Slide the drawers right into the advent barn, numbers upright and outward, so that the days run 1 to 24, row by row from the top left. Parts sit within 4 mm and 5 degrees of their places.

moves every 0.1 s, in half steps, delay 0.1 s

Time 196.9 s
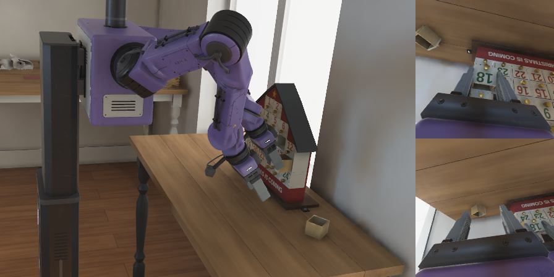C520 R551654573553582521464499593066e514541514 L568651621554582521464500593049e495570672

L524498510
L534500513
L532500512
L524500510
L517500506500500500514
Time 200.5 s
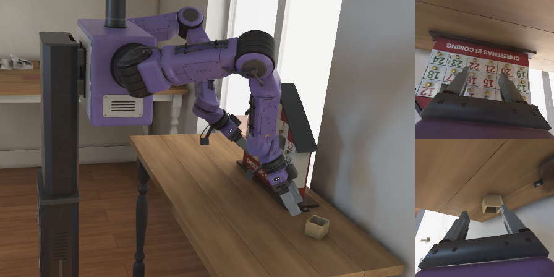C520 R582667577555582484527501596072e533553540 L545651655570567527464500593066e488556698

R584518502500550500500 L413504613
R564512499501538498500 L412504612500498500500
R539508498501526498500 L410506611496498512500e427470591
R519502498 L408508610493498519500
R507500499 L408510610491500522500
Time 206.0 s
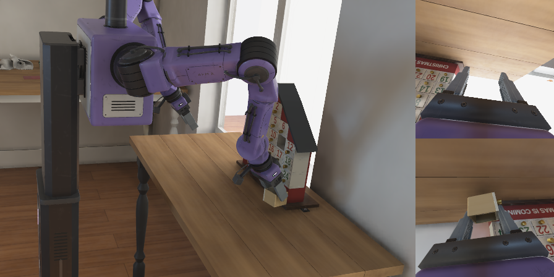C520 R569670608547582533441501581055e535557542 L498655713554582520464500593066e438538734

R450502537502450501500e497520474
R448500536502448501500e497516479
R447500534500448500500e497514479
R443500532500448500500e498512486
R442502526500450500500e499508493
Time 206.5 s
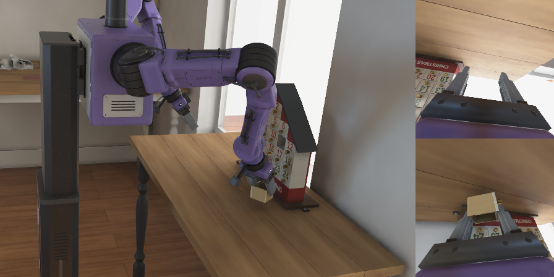C520 R559671615532582547417500556055e534559538 L498654713554582520464500593066e438538734

R442502522502450501500e499504497
R442504509500450500500e497502492
R445510497500450500500e497504485
R459524488500460500500
R473538486502472501500
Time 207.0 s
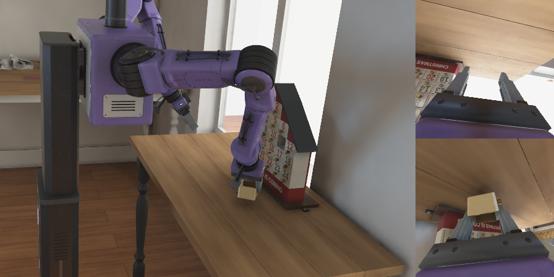C520 R548672618514582555403500525055e534561536 L498654713554582520464500593066e438538734

R488542489
R496536494500492500500
R499524497
hold
hold
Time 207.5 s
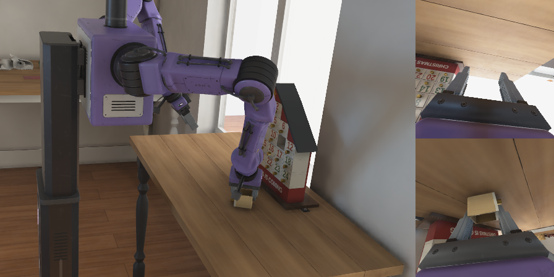C520 R546678616509582557401500515055e534566535 L498654713554582520464500593066e438538734

hold
hold
R498500499500502500515
R498498499e497506492
R498484499e496494491
R500466500500504500500e493478487
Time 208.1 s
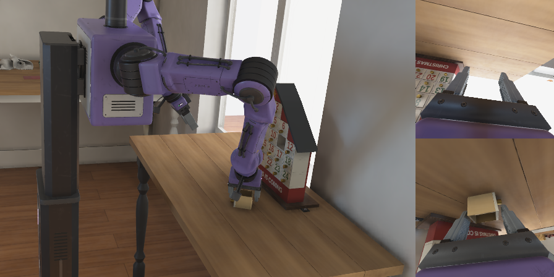C520 R545679616509582557401500516070e534567534 L498655713554582520464500593066e438538734

R499454502500512500500e489476474
R496454503500524500500
R494468504500534500500
R492482503500542500496
R494492504500548500500
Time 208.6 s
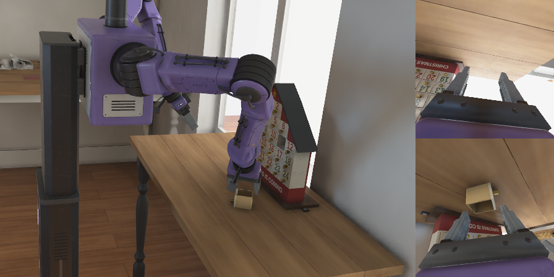C520 R545672616515582555403500526070e532565529 L498655713554582520464500593066e438538734

R495496502500550500500
R495496502500552500500
R495496502500552500500
R493496501501552498500
R493498501501552498500
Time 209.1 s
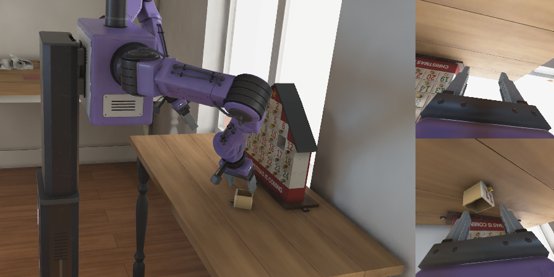C520 R543671617532582547417500556066e530575524 L498654713554582520464500593066e438538734

R491498500501550498500
R491498500500550500500
R491498500500550500500
R488498501500550500500
R489500499500552500500
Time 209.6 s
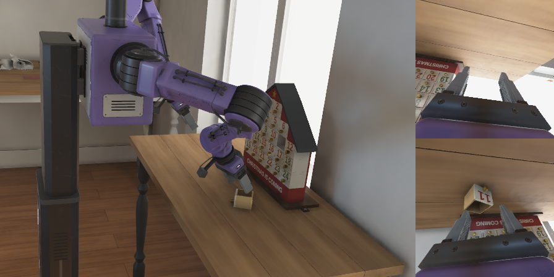C520 R542670617546582534441500581066e532582528 L498654713554582520464500593066e438538734

R489498499500552500500
R489500499500552500500
R487498500500550500500
R487498498500550500500
R487498498499550497500
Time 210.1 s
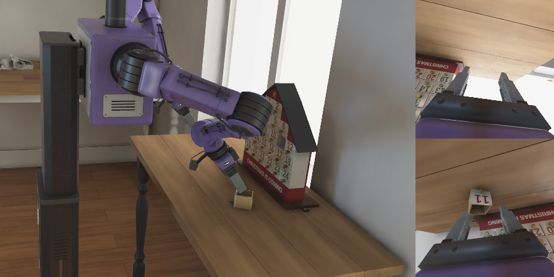C520 R540670617555582516472500596066e534588537 L498654713554582520464500593066e438538734

R487500498498552499500
R487500500498550499500
R489498499500544500500e501524538
R489498499500536500500
hold
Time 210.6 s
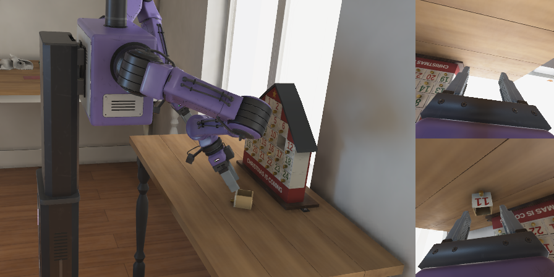C520 R537670617557582496506500600066e535593547 L498655713554582520464500593066e438538734

R496500500500512500500
hold
hold
hold
hold
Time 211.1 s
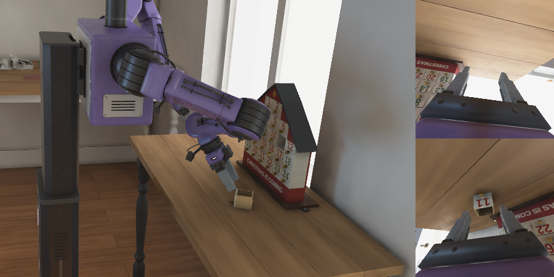C520 R537670617556582491516500599066e535594549 L498654713554582520464500593066e438538734

R507528495501500498500
R515554492
R518566491
R519560494
R511540496
R505524498
